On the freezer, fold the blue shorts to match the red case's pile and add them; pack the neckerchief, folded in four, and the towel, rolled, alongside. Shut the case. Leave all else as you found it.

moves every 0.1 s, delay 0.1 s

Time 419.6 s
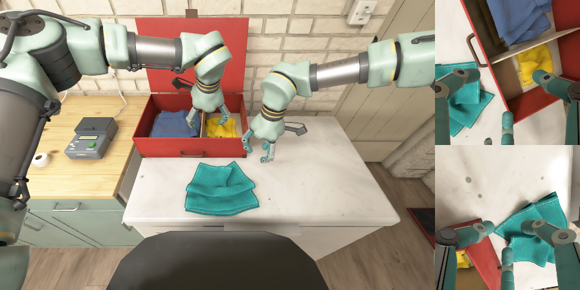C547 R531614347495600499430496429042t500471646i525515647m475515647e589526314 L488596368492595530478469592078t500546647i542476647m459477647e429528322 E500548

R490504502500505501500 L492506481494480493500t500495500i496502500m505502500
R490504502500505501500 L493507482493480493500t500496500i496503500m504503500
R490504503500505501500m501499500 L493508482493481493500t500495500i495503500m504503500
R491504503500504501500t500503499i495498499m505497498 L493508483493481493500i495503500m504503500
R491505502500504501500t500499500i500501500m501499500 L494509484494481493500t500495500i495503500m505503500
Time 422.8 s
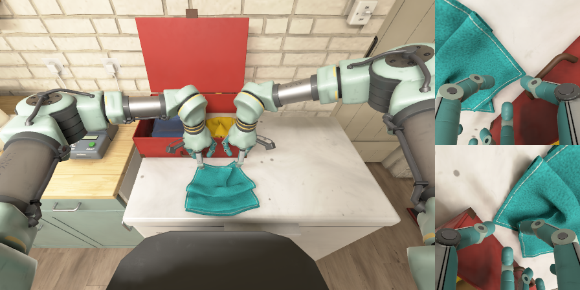C547 R515628353492600502414494450039t500472646i524514647m476514646e576538322 L483630352507600502409506542041t500529647i525486647m476486646e416559321 E500548

R501498498 L501499499
hold
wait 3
R500502500500499500500 L500501499
R500504501500498500500 L501503499500500501500
R500509502500496499500 L501506500
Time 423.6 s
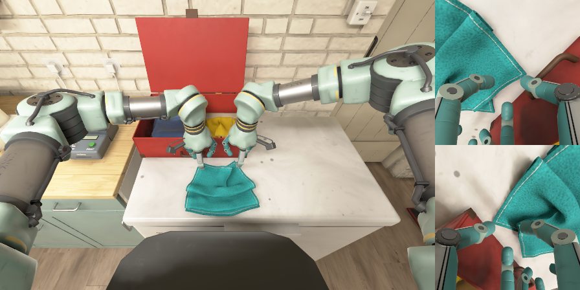C547 R515628353492600502414494450039t500472646i524514647m476514646e576538322 L484630352507600502409506542041t500529647i525486647m476486646e416559321 E500548

R500511502501495499500 L502508500
R500514503501494498500 L502511501499500501500
R499515503501494498500 L502513500499500502500
R499516502501494498500 L501514500
R499516502501494498500 L501515499500500502500
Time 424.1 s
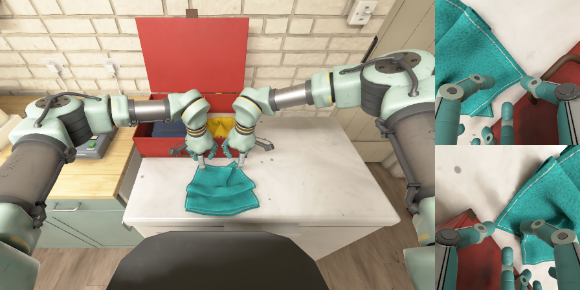C547 R515633354493600501417495444039t500472646i524514647m476514646e574542323 L484634352506600501409505542041t500529647i525486647m476486646e418562322 E500548

R499517500501495499500 L501515499
R499517500500496499500 L501515499500500501500
R499516499 L500515499
R498515499 L500514499
R498512498e492509502 L500512499
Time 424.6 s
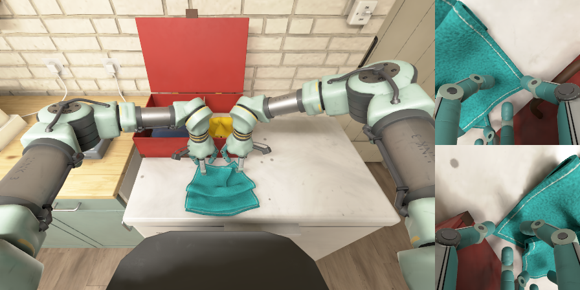C547 R514641355495600502421497439039t500472646i524514647m476514646e571546324 L485641353504600500409503542041t500529647i525486647m476486646e421565322 E500548

R499509499 L500509499500500500500
hold
hold
Ri501500500 Lt500499500
hold
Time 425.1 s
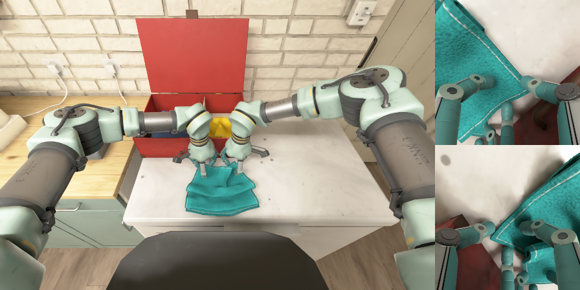C547 R514644356495600501421497439039t500472646i523514646m476514646e569549325 L485644353504600500409503542041t500529647i524486647m476486646e421568322 E500548

hold
Rt500501500i499499500m502499499 Lt500497499i495503498m503502499
Rt500507498i491494497m510494496 Lt500490497i487508495m512507496
Rt500501500i499499500m502499499 Lt500484494i479512490m520512491
Rt500508497i491495497m510494496 Lt500485494i481511491m519511491
Rt500510496i489494495m512493495 Lt500492497i491505496m509506496
